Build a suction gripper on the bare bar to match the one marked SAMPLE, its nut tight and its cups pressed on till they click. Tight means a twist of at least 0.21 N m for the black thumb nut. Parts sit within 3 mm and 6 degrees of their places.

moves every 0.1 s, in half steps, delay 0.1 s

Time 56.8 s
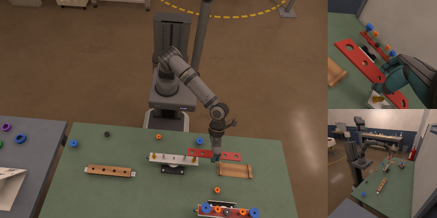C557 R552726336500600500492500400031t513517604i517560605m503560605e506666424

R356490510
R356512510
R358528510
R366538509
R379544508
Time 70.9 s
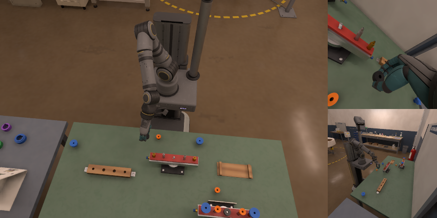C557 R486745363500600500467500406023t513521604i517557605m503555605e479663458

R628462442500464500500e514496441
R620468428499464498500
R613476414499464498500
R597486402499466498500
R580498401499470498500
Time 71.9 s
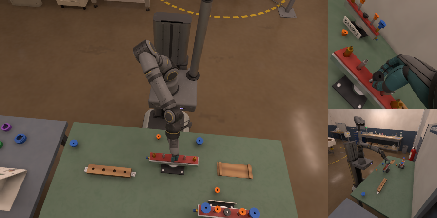C557 R516743339500600500500500400023t513521604i517557605m503555605e480669431

hold
hold
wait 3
R497500499t500515496i500489497
hold
hold
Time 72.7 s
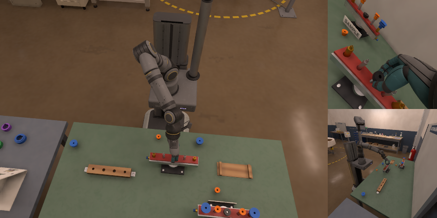C557 R516744339500600500500500400023t513521604i517557605m503555605e480669431

R496502501
R496506501
R496508501t501513497i500491498m500497499
R497512499t501510498i500492498
R497514499
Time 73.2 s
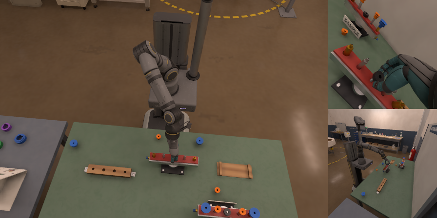C557 R515745339500600500500500400023t513521604i518557605m503556605e480669431

R499516498
R500516500
R500516500
R500512500
hold
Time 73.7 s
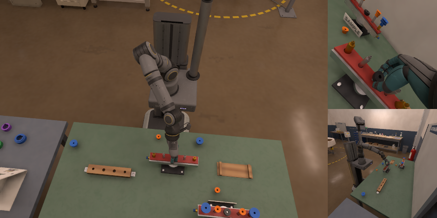C557 R516748339500600500500500400023t513521604i518557605m503556605e480669429

hold
Rt502512497
Rt502514497i499491498
Rt502515496i499490497m500496498
R497502499500506500500t502516495
R498502501500538500500
R500502500500578500500
R501500497500610500500
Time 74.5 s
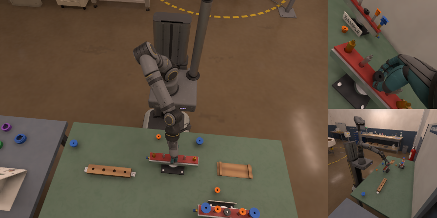C557 R516748339500600500486501401022t513522604i518557605m503555604e484668429

R501500497500626500500
R501500497498632501500
R500500496499634503500
R500500496499636503500
R499500496499636503500
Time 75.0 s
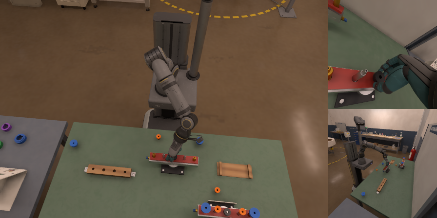C557 R516748339501600500417501444023t510520604i518556605m503555604e495672417

R499502498501636502500t506517496
R497502499501636502500
R497502499501636502500
R497502499501628504500t505513497i499493498m501498499
R497500499501596504500t502504500i500498500m500499500
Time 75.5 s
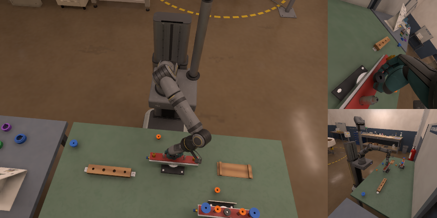C557 R516748339501600499404501528023t510520604i518556605m503555604e505686402

R497500497501548502500t500499500i500501500m500501500
R497500497500480500500t500498500
R499500496500418500500t501498500i500502500m500502500
R499498498500374500500t501498500i500502500m500502500
R501496502500352500500t501498500i500502500m500502500
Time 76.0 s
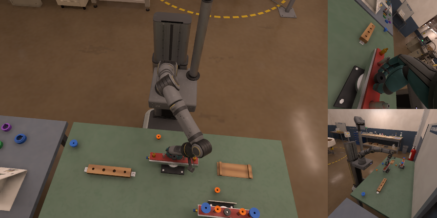C557 R515748338500600500404500528028t510518604i518558605m503558605e504685403

R501496504500344500500e439408592
R502496506500342500500t500499500
R500496504500342500500
R501496504500342500500m500501500
R502498506500342500500
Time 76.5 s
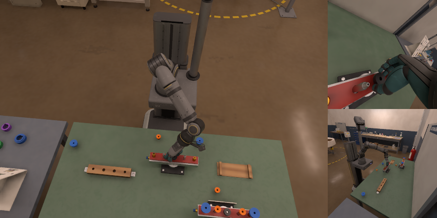C557 R516748339501600501433501426031t510516604i518559605m502559605e493669421

R501498504500348500500t503504500i500499500m501498500e420490565
R499496503497388499500t503506500i500497500
R497496499496440500500i500499500
R499496498497518499500t501503500m500501500
R499498498499582498500t501507499i499495499m500499500
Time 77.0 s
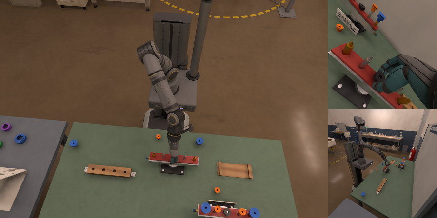C557 R516748339499600500494500400026t513520604i518559605m503558605e484668429

R499498496499628498500t501512497i499492498m500497499
R496496495498648501500i499491498
R496496495497658503500t502513497i500491498
R497496497497660503500t502513496
R496496500499662503500t502516496i500491498m500496499
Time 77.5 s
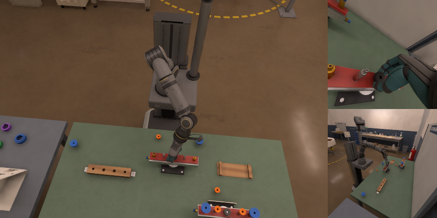C557 R516748339501600501423502436024t512521604i518557605m503557604e496672417

R496498500499660503500
R496498500501660504500t504516495
R496498501501652504500t503512497i499494498m500497499
R496498501503614503500t502504500i500498500m500499500
R496498501501560502500t500499500i500501500m500501500
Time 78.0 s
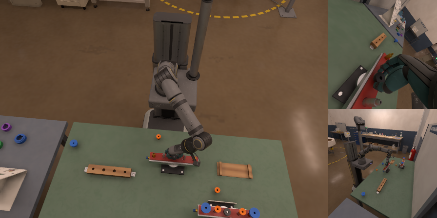C557 R516748339501600499405501533023t510521604i518557605m503557605e507689401

R498498501501484502500t500498500i500501500
R498498501500420500500t501498500i500502500m500502500
R498498501500374500500t501498500i500502500m500502500
R501498502500352500500t501498500m500502500e443406580
R501498504500344500500
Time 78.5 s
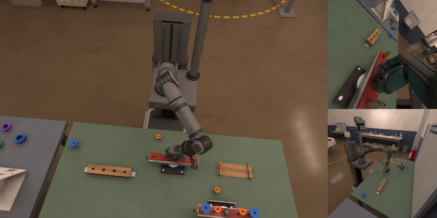C557 R516748338500600499400500499030t511517604i518559605m503560605e503680407

R501498504501342502500
R500498504500342500500
R502500506500340500500
R500500506500340500500
R500500504500348500500e420490565
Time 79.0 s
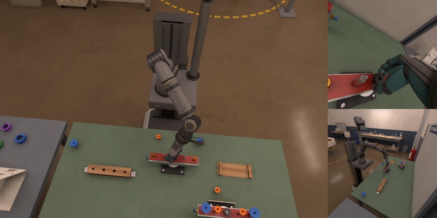C557 R516748339500600501441501419031t511516604i518560605m503560605e492667425

R498498501497388499500i500501500m501501500
R497494499497434499500t501500500
hold
R499496498
Ri499501500
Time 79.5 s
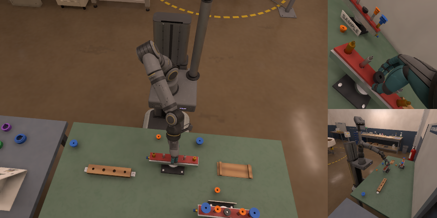C557 R516748339499600500497500400032t512516604i518561605m504561605e483668430

Rt501501500
Rt501503500i500497500m500498500
Rt501505500i500495500m500495500
R499500498500508500500t500501500i500499500m499500500
R499500498500546500500t500506499i500497499m500499500
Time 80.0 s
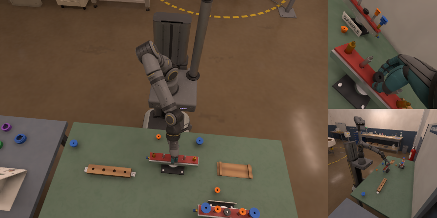C557 R516748339500600500496500400028t513519604i518559605m503559605e483668430

R499500498500592500500t501511497i500494498m500498499
R499498498500630500500t501516496i500490498m500495499
R499496496498650501500t502515496i499491498
R497496497496656501500i499490498m500496499
R497498497497660503500t504516496
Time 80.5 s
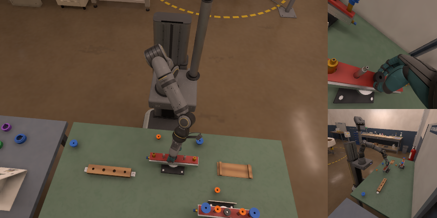C557 R516748339502600501430502429023t511521604i518557605m503557605e495669421

R495498498500660504500
R496498500501660504500i499492498
R496498500501660504500
R496498501501652504500t504511497i500495498m500498499
R496498501501612504500t501504500i500498500m500499500
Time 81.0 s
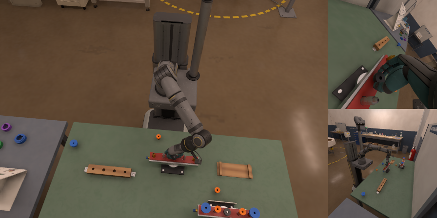C557 R516748339501600499406501533024t510521604i518556605m503558605e505685403

R496498501501558502500t500499500i501500500m501500500
R498498501500482500500t500498500i500501500m500501500
R498498501500420500500t501498500i500501500m500502500
R500498500500374500500t501497500i500502500m500502500
R501498502500352500500i500502500
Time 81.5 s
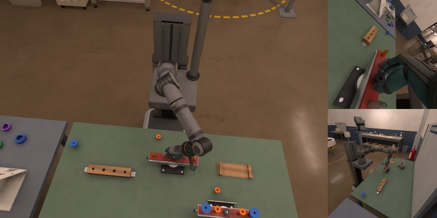C557 R516748338500600499400500509029t511517604i518558605m503560605e505684404

R501498504500344500500
R500500504501342502500e439418598
R500500504501342502500i500501500m500501500
R501500504501342502500
R502500506500342500500t500501500
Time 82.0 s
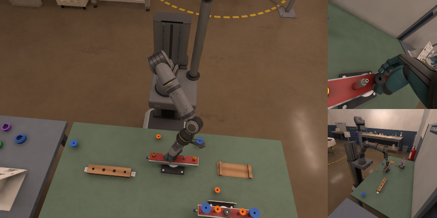C557 R516748338500600500433500426032t511516604i518560605m503561605e494669421

R502500506500348500500t502501500i499497500m500497500
R499498503499388498500t502503500i499498500m500499500
R497496499497440499500t502509499i499495499m500497499
R499496496497518499500t502514497i500491498m500496499
R499498496499582498500t502515496i500490497m500496498
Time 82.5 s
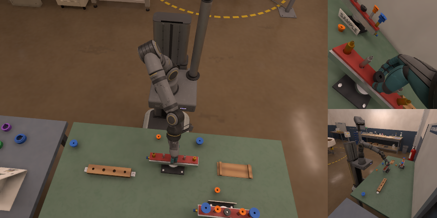C557 R516748339499600501487501401024t512521604i518558605m503558605e486667430

R499496496499626498500
R499496496497650499500t502514497i499489498m500495499
R498496494496658501500i499489498
R497496497497660503500m500496500
R497496497500662504500t504516496i500491497
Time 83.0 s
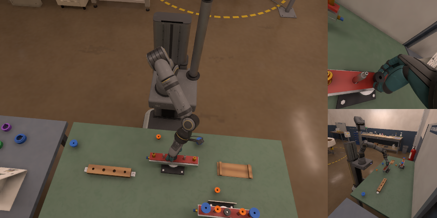C557 R516748339502600500417502444023t510520604i517556605m503556605e497671418

R497498499501662504500t505514497i500493498m500499500
R497498499501662504500t505511498i500496499
R496498501501652504500t504507498i500497499m500500499
R496498501501614504500t501502500i500499500m500499500
R496498501501560502500t500499500i500499500m500499500
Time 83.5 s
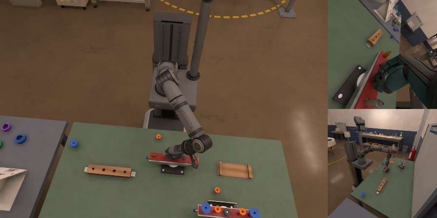C557 R516748339501600500408501539025t510520604i518557605m503557605e507688401

R498498501501484502500t500498500i500500499m500501500
R498498501500420500500t501498500i500501500
R500498500500374500500t501498500i500502500m500502500
R501498502500354500500t500497500i500503500m500503500e445406581
R501498502500346500500t500498500m500502500
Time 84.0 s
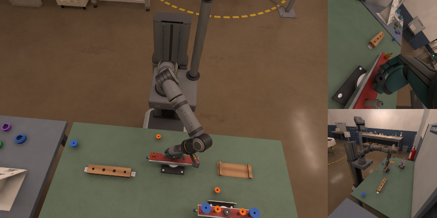C557 R516748338501600500401501489031t510516604i518560605m503559605e503680407

R501498504498342501500
R501500504498342501500m500501500
R502500506500340500500t501500500m500501500
R500500506500342500500
R500500504500350500500t502501500
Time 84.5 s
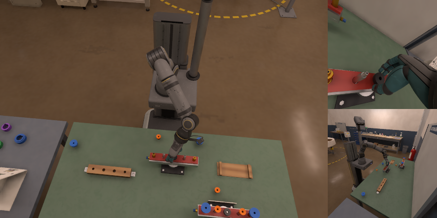C557 R516748339500600501460501409033t511516604i518561605m503561605e493667425

R499498503497388499500i500501500
Rm501501500
hold
R499496496499490498500
hold
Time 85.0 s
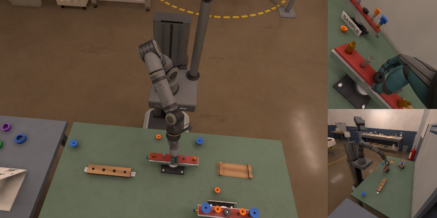C557 R516748339500600500498500400033t512516604i518562605m504562605e486667430

R497498499
hold
hold
Rt501503500i500498500m500497500
R500500500500510500500t501505500i500496500m500495500
R500502500500548500500
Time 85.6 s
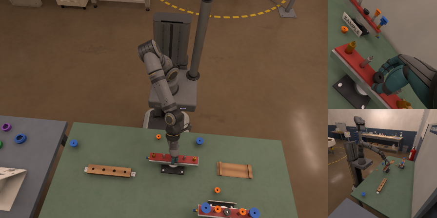C557 R516748339500600500497500400029t512518604i518560605m504560605e485667430

R499502498500592500500t500501500i500499500m500499500e558496473
R499498496500630500500t500506499i500497499m500499499
R499496496498648501500t501511497i500493498m500497498
R497496497499656503500t502515496i500490498m500495498
R497496497498660505500t503515496i500492498m500496499
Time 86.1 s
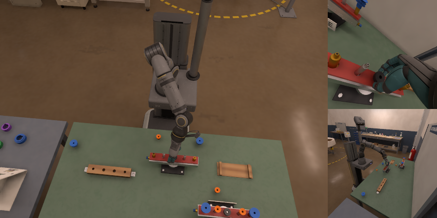C557 R516748339502600501438502422025t511520604i518557604m504557604e495669421

R497496497500660504500t504516496i499492498m500496499
R497498499500660504500
R497498499501660504500t505517495
R496498501501652504500t504513497i500495499m500497499
R496498501501614502500t501504500i500498500m500499500
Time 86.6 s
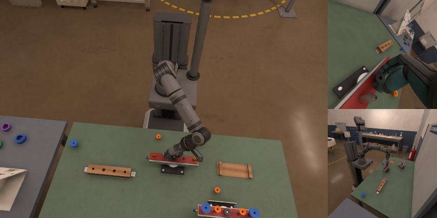C557 R516748339501600500403501524024t511521604i517556605m503557605e506685403

R496498501501560502500t500499500i501500500m500499500
R498498501501484502500t500498500i500501500m500501500
R498498501500418500500t500497500i500502500
R500498500500374500500m500502500
R501498502500352500500t500498500
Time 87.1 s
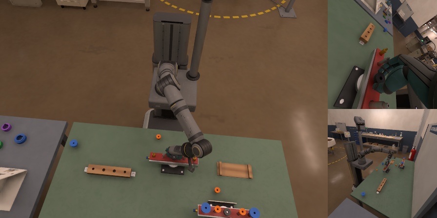C557 R515748338500600500402500519029t510517604i518558605m503559605e505684404

R501498504500344500500m500501500
R501498504500342500500
R501500504500342500500
R502500506500342500500
R500500506500342500500e441462585
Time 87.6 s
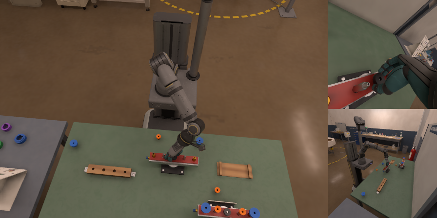C557 R516748338501600500426501433031t510516604i518559605m503560605e496668422

R500500504500348500500t502504500i500498500m500498500
R499496503497388499500t502503500i500499500m500499500
R497496499497440499500t502508499i500496499m500498499
R499496498497518499500t502512497i500492498m500497499
R499498498499582498500t502515496i500489497m500496498
